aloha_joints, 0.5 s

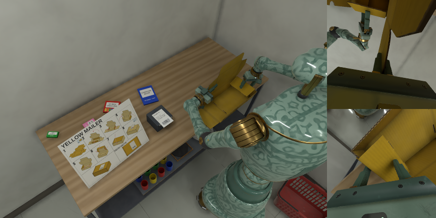R joints 45 44 -52 99 93 -101 88, 465 -237 877, 6 16 -98, 26 95 17, 65. L joints 28 6 -21 63 142 -76 -84, 515 -2 953, 22 -96 20, 97 22 2, 2. Torso joints 376. Base. Camera -220 761 2057, 52 -28 -80, -46 -89 1
[0.486, 0.112, -0.370, 1.095, 2.476, -1.322, -1.474, 0.02, 0.784, 0.775, -0.909, 1.722, 1.616, -1.765, 1.534, 0.60, 0.376, 0.000, 0.000, 0.000]

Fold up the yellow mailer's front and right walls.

[0.486, 0.113, -0.371, 1.096, 2.474, -1.321, -1.471, 0.00, 0.702, 0.829, -0.814, 1.721, 1.677, -1.613, 1.356, 0.57, 0.376, 0.000, 0.000, 0.000]
